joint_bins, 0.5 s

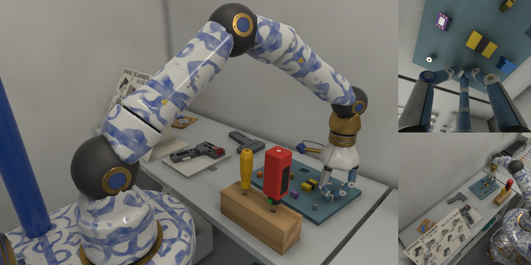R joints 5 48 -22 84 21 52 -27, 573 -170 835, 0 1 -100, 100 -10 0, 10, tips 0 -21 147, 7 4 147, -8 4 147. Torso joints 498. Base. Camera -70 -424 1303, 57 71 -42, 77 -64 -5

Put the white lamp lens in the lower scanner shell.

128 128 128 128 128 128 128 9 128 133 128 128 128 128 128 128 128 128 128 128 128
